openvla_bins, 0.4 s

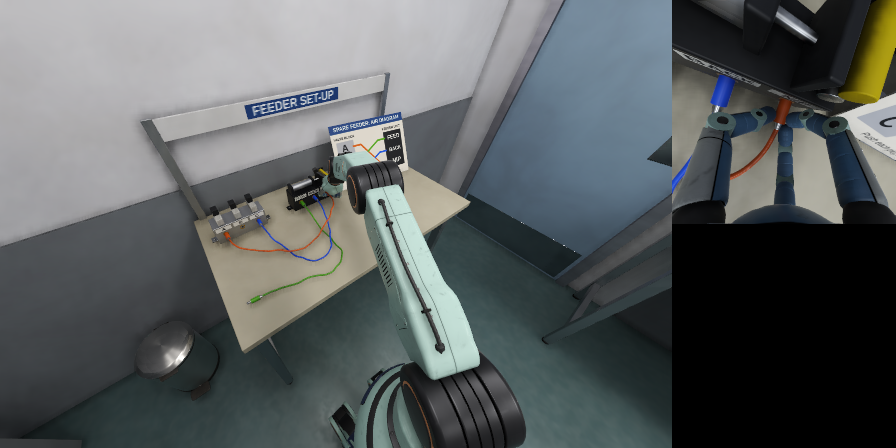R -30 -142 1033, -16 23 96, 88 -41 25, 12, tips 0 -19 145, 7 7 143, -10 8 143. Base. Camera 681, 0 -70 -71

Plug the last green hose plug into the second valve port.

134 129 116 128 128 128 86 128 126 128 131 129 128 127 128 128 128 128 128
